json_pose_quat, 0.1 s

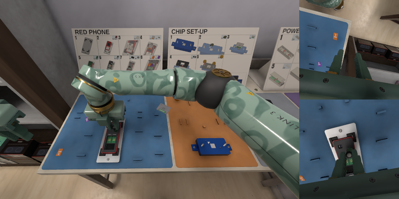R 403 134 51, 1 -1 -100, 1 -100 1, 15. L 331 379 117, -1 0 -100, -2 100 0, 28. Base. Head 0 48. Camera 174 0 450, 67 0 -74, 0 -100 0
{"right": {"position": [0.403, 0.134, 0.051], "rotation": [0.005, 1.000, 0.004, 0.003], "gripper": 0.015}, "left": {"position": [0.331, 0.379, 0.117], "rotation": [0.004, 0.010, -1.000, 0.002], "gripper": 0.028}, "base": [0.000, 0.000, 0.000], "head": [0.002, 0.832]}

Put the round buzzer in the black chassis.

{"right": {"position": [0.404, 0.134, 0.048], "rotation": [0.002, 1.000, 0.007, 0.003], "gripper": 0.012}}
